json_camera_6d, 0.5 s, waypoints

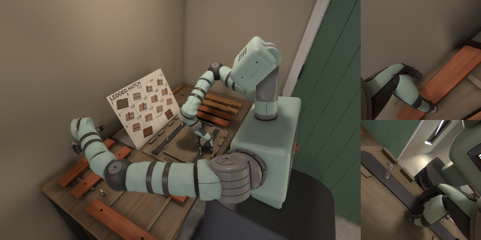R 121 134 969, -1 80 60, 85 32 -41, 37, tips 12 14 104, 18 64 105, 3 64 105. L -432 152 868, 9 83 56, 89 18 -42, 70, tips 12 2 104, 18 -81 105, 3 -80 105. Base. Camera 713, 1 -80 -60
{"right": {"position": [0.121, 0.134, 0.969], "rotation": [0.521, -0.508, 0.686, 0.854, 0.320, -0.411], "gripper": 0.037, "thumb": [0.012, 0.014, 0.104], "index": [0.018, 0.064, 0.105], "middle": [0.003, 0.064, 0.105]}, "left": {"position": [-0.432, 0.152, 0.868], "rotation": [0.442, -0.535, 0.719, 0.892, 0.179, -0.415], "gripper": 0.070, "thumb": [0.012, 0.002, 0.104], "index": [0.018, -0.081, 0.105], "middle": [0.003, -0.080, 0.105]}, "base": [0.000, 0.000, 0.000]}

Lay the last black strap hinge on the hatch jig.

{"right": {"position": [0.118, 0.133, 0.970], "rotation": [0.522, -0.508, 0.685, 0.853, 0.322, -0.411], "gripper": 0.037, "thumb": [0.013, 0.014, 0.104], "index": [0.018, 0.064, 0.105], "middle": [0.003, 0.064, 0.105]}, "left": {"position": [-0.431, 0.152, 0.868], "rotation": [0.442, -0.535, 0.720, 0.892, 0.179, -0.415], "gripper": 0.070, "thumb": [0.012, 0.002, 0.104], "index": [0.018, -0.081, 0.105], "middle": [0.003, -0.081, 0.105]}, "base": [0.000, 0.000, 0.000]}
